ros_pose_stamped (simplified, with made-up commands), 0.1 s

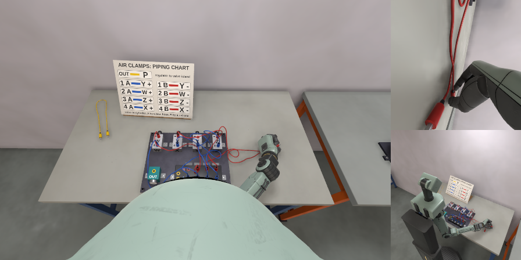R 540 -415 15, 31 -80 -52, 94 35 3, 9, tips 19 36 149, 21 76 150, 8 52 89, -13 49 80. Base. Head 0 56. Camera 101 0 811, 56 0 -83, 0 -100 0
pose: {position: {x: 0.5397, y: -0.4148, z: 0.0151}, orientation: {x: 0.501, y: 0.712, z: -0.270, w: 0.411}}
gripper: {position: 0.0095}
thumb: {thumb_x: 0.0192, thumb_y: 0.0359, thumb_z: 0.1487}
index: {index_x: 0.0209, index_y: 0.0764, index_z: 0.1501}
middle: {middle_x: 0.0077, middle_y: 0.0525, middle_z: 0.0894}
ring: {ring_x: -0.0134, ring_y: 0.0485, ring_z: 0.0795}
base: {forward: 0.0000, left: 0.0000, turn_left: 0.000}
head: {pan: 0.001, tilt: 0.977}

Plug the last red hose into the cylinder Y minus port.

pose: {position: {x: 0.5398, y: -0.4140, z: 0.0103}, orientation: {x: 0.499, y: 0.708, z: -0.274, w: 0.418}}
gripper: {position: 0.0098}
thumb: {thumb_x: 0.0191, thumb_y: 0.0355, thumb_z: 0.1488}
index: {index_x: 0.0207, index_y: 0.0769, index_z: 0.1501}
middle: {middle_x: 0.0077, middle_y: 0.0524, middle_z: 0.0894}
ring: {ring_x: -0.0134, ring_y: 0.0485, ring_z: 0.0797}
base: {forward: 0.0002, left: 0.0000, turn_left: 0.000}
